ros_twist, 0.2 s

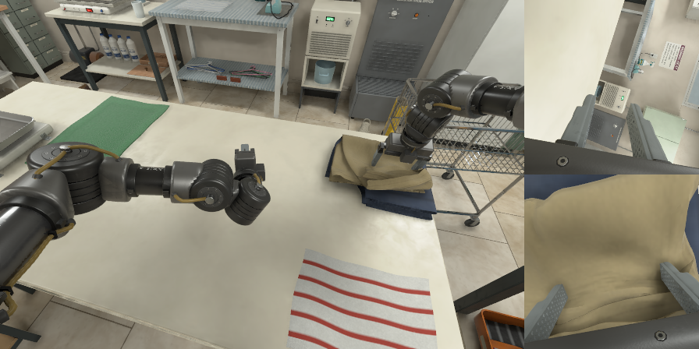R 635 -466 915, 19 -7 -98, -33 -94 0, 108. L 627 -4 1003, 96 -1 -29, 29 -1 96, 38. Base. Head -5 48. Camera 129 -7 1475, 67 -6 -74, -9 -100 0

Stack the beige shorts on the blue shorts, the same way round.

right_twist: {linear: {x: -0.044, y: 0.015, z: 0.000}, angular: {x: 0.00, y: 0.00, z: 0.00}}
right_gripper: {position: 0.108}
left_twist: {linear: {x: 0.000, y: 0.000, z: 0.000}, angular: {x: 0.00, y: 0.00, z: 0.00}}
left_gripper: {position: 0.038}
cmd_vel: {linear: {x: 0.000, y: 0.000}, angular: {z: 0.00}}
head: {pan: 0.00, tilt: 0.00}
